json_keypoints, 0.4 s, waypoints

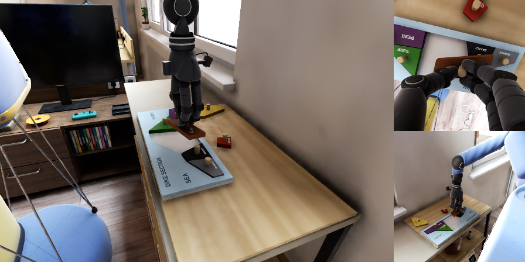R 578 -307 124, 1 -1 -100, 7 -100 1, 3, tips 0 -13 177, 15 13 178, -15 11 178. Camera 379 -801 388, 38 78 -50, 90 -43 1
{"arm": {"points": [577.5, -306.1, 243.7, 577.5, -295.6, 123.6, 579.0, -318.3, 123.8], "thumb": [0.0, -13.2, 176.6], "index": [15.2, 12.9, 178.4], "middle": [-15.2, 11.1, 177.8]}}

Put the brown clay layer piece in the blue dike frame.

{"arm": {"points": [546.1, -279.1, 203.4, 541.9, -270.0, 83.4, 549.9, -288.4, 83.4], "thumb": [0.0, -10.3, 175.3], "index": [15.2, 10.8, 178.0], "middle": [-15.2, 9.3, 177.0]}}
